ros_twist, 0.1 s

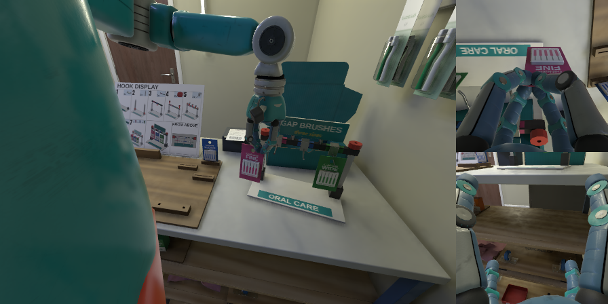R 301 -62 815, 48 88 5, 62 -30 -73, 126, tips 0 -73 123, 72 0 123, 0 72 123, -72 0 123. L 385 332 1030, -1 1 -100, -99 17 1, 0, tips 0 6 121, 7 0 122, 0 -6 123, -7 0 122. Base. Head 57 30. Camera 125 76 1227, 47 73 -50, 84 -54 0

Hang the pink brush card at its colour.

right_twist: {linear: {x: 0.000, y: 0.000, z: 0.000}, angular: {x: 0.00, y: 0.00, z: 0.00}}
right_gripper: {position: 0.126}
right_thumb: {thumb_x: 0.000, thumb_y: 0.000, thumb_z: 0.000}
right_index: {index_x: 0.000, index_y: 0.000, index_z: 0.000}
right_middle: {middle_x: 0.000, middle_y: 0.000, middle_z: 0.000}
right_ring: {ring_x: 0.000, ring_y: 0.000, ring_z: 0.000}
left_twist: {linear: {x: 0.114, y: -0.087, z: -0.050}, angular: {x: -0.02, y: -0.11, z: -0.05}}
left_gripper: {position: 0.000}
left_thumb: {thumb_x: 0.000, thumb_y: 0.000, thumb_z: 0.000}
left_index: {index_x: 0.000, index_y: 0.000, index_z: 0.000}
left_middle: {middle_x: 0.000, middle_y: 0.000, middle_z: 0.000}
left_ring: {ring_x: 0.000, ring_y: 0.000, ring_z: 0.000}
cmd_vel: {linear: {x: 0.000, y: 0.000}, angular: {z: 0.00}}
head: {pan: 0.00, tilt: 0.00}
